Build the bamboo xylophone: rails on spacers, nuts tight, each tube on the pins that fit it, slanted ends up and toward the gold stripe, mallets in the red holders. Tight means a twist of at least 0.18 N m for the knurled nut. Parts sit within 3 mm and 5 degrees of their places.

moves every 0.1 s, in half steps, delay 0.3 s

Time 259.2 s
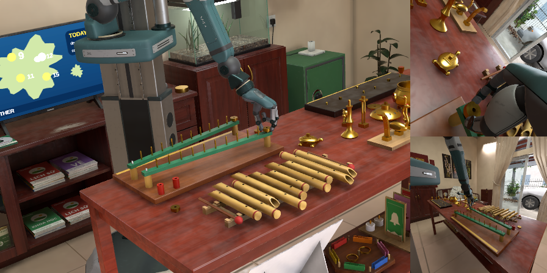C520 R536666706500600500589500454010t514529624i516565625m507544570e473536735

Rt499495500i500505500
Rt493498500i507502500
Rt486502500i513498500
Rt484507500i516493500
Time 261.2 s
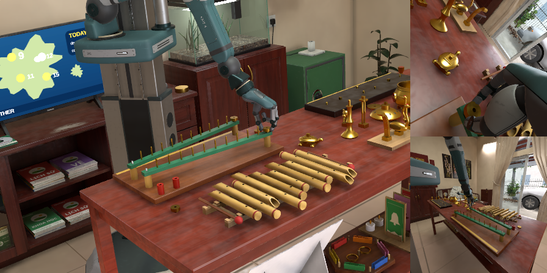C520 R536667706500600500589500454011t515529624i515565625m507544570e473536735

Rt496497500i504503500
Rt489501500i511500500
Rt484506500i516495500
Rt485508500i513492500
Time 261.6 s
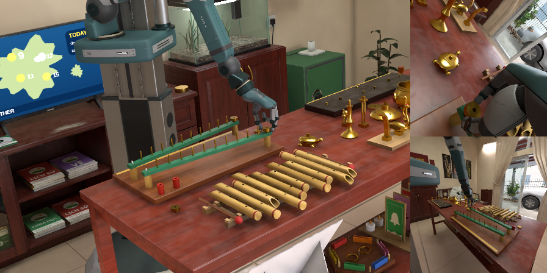C520 R536667706500600500589500454017t516525624i515569625m507544570e473536735

Rt494509499i506491499
Rt503510499i498490498
Rt509512499i494488497
Rt510508500i494491498
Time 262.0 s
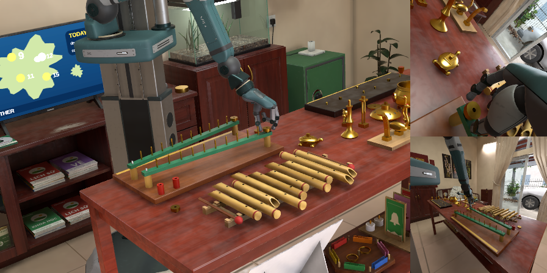C520 R536667706500600500589500454009t499530624i531564626m507544570e473536735

hold
Rt510507499i494492497
Rt511507498i494493496
Rt512507497i493493496
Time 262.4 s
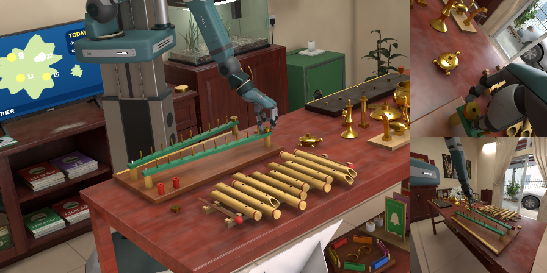C520 R536666706500600500589500453002t502535624i529560625m507544570e473536735

Rt513508497i493492496
Rt513509497i493491497
Rt512510497i493490497
Rt511512496
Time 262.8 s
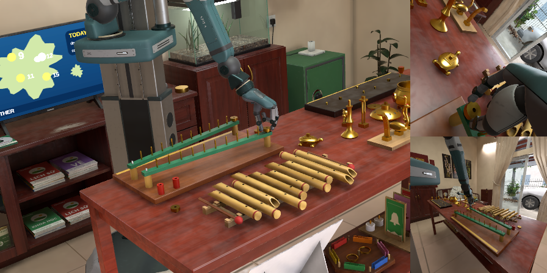C520 R536667706500600500589500454008t506531624i524564625m507544570e473536735

Rt506500500i497500500
Rt504498500i499502500
Rt501496500i499504500
Rt498497499i501503499
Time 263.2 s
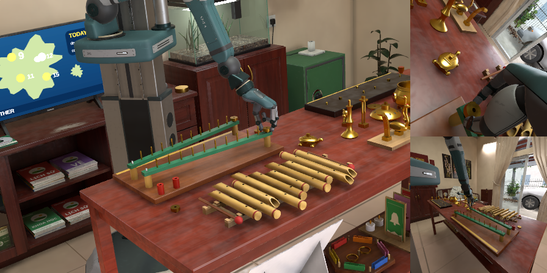C520 R536667706500600500589500454012t516528624i515566626m507544570e473536735

Rt491499499i508501499
Rt485504500i514497500
Rt484507500i515493500
R500500500t490508500i509492500
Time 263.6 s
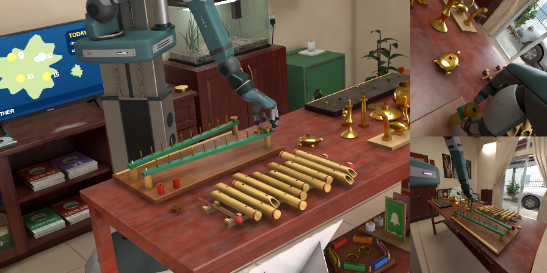C520 R536667706500600500589500454017t514525624i517570625m507544570e473536735

Rt500510499i501490499
Rt507512499i495489498
Rt509512499i493488497
Rt510507500i495492498
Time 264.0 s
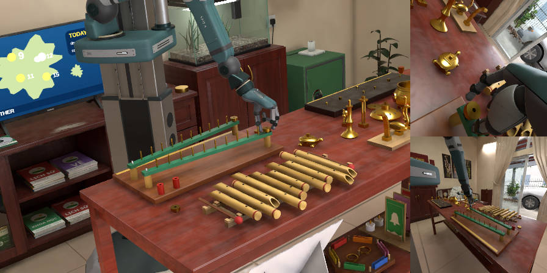C520 R536667706500600500589500454004t499533624i531561625m507544570e473536735

Rt510506499i495493497
Rt511506499i494493497
Rt511507498i493493497
Rt512508497i493493496
